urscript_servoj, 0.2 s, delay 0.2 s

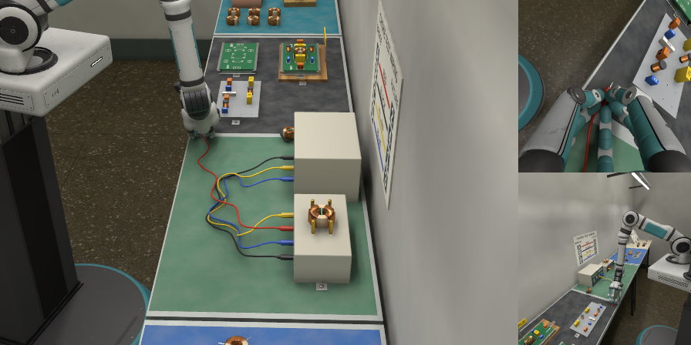R joints -25 54 118 -95 -44 118, 357 331 20, -27 64 -72, 96 16 -21, 12, tips 0 -14 147, 13 -4 147, 8 11 147, -7 12 146, -12 -6 146. Torso joints 777. Base. Camera 1148 -1272 1037, -30 78 -55, 94 35 -1
servoj([-0.4343, 0.9494, 2.0650, -1.6579, -0.7712, 2.0629])
rq_move(236)
set_thumb([0.000, -0.014, 0.147])
set_index([0.013, -0.004, 0.147])
set_middle([0.008, 0.011, 0.147])
set_ring([-0.007, 0.012, 0.146])
set_little([-0.012, -0.006, 0.146])
set_torso([0.777])
set_base([0.000, 0.000, 0.0000])

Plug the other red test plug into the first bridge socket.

servoj([-0.4359, 0.9143, 2.0855, -1.6681, -0.7714, 2.0854])
set_ring([-0.008, 0.010, 0.147])
set_little([-0.014, -0.003, 0.147])
set_base([0.000, 0.000, 0.0001])
